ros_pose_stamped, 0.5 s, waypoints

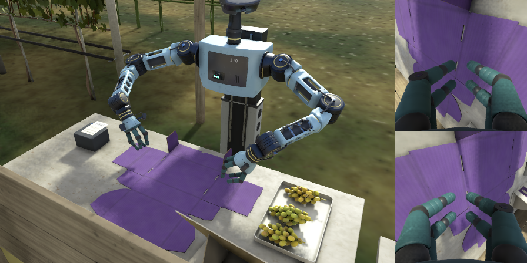R 490 -234 80, 15 60 -78, 20 76 62, 16, tips 19 -16 131, 19 16 131, -19 16 131, -19 -16 131. L 494 188 80, 13 -61 -78, -18 76 -62, 16, tips 18 16 132, 19 -16 131, -19 -16 131, -19 16 131. Base. Camera 1341 543 856, -73 -42 -53, -49 87 -1
right_pose: {position: {x: 0.4903, y: -0.2342, z: 0.0803}, orientation: {x: 0.118, y: 0.937, z: 0.326, w: 0.037}}
right_gripper: {position: 0.0156}
right_thumb: {thumb_x: 0.0185, thumb_y: -0.0162, thumb_z: 0.1307}
right_index: {index_x: 0.0186, index_y: 0.0157, index_z: 0.1308}
right_middle: {middle_x: -0.0186, middle_y: 0.0157, middle_z: 0.1309}
right_ring: {ring_x: -0.0186, ring_y: -0.0159, ring_z: 0.1307}
left_pose: {position: {x: 0.4945, y: 0.1876, z: 0.0803}, orientation: {x: -0.105, y: 0.939, z: -0.326, w: 0.033}}
left_gripper: {position: 0.0160}
left_thumb: {thumb_x: 0.0183, thumb_y: 0.0164, thumb_z: 0.1316}
left_index: {index_x: 0.0186, index_y: -0.0159, index_z: 0.1309}
left_middle: {middle_x: -0.0186, middle_y: -0.0158, middle_z: 0.1311}
left_ring: {ring_x: -0.0186, ring_y: 0.0158, ring_z: 0.1309}
base: {forward: 0.0000, left: 0.0000, turn_left: 0.000}

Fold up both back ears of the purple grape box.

right_pose: {position: {x: 0.6276, y: -0.2869, z: 0.0460}, orientation: {x: 0.245, y: 0.912, z: 0.318, w: 0.086}}
right_gripper: {position: 0.0161}
right_index: {index_x: 0.0186, index_y: 0.0168, index_z: 0.1316}
right_middle: {middle_x: -0.0186, middle_y: 0.0167, middle_z: 0.1316}
right_ring: {ring_x: -0.0186, ring_y: -0.0160, ring_z: 0.1306}
left_pose: {position: {x: 0.6330, y: 0.2239, z: 0.0456}, orientation: {x: -0.234, y: 0.916, z: -0.317, w: 0.079}}
left_gripper: {position: 0.0161}
left_thumb: {thumb_x: 0.0183, thumb_y: 0.0161, thumb_z: 0.1315}
left_index: {index_x: 0.0186, index_y: -0.0161, index_z: 0.1310}
left_middle: {middle_x: -0.0186, middle_y: -0.0159, middle_z: 0.1303}
left_ring: {ring_x: -0.0186, ring_y: 0.0161, ring_z: 0.1310}
base: {forward: -0.0001, left: 0.0000, turn_left: 0.000}
